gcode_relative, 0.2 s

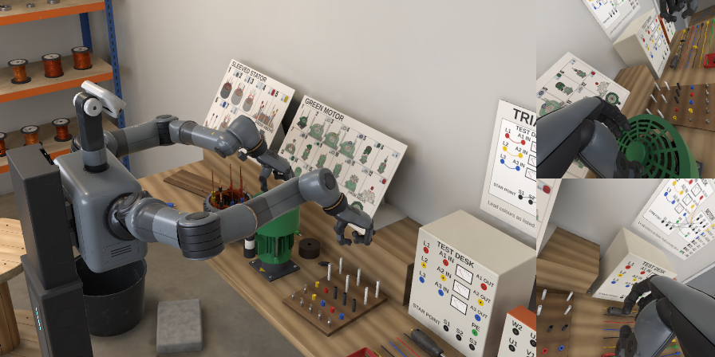R 564 -475 293, -1 -1 -100, 88 -47 0, 6, tips 17 31 108, 25 62 109, 6 44 75, -13 40 66. L 555 -111 280, -1 0 -100, -83 55 1, 46, tips 17 -15 123, 26 -78 125, 6 -78 125, -13 -40 66. Base. Camera -402 -1595 1292, 46 74 -48, 85 -53 0

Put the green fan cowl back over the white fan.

T1 G91 G1 X0.0 Y0.0 Z0.0 A0.0 B0.0 C0.0 S5.6
T2 G91 G1 X-0.8 Y20.5 Z9.4 A0.0 B0.0 C2.0 S46.2
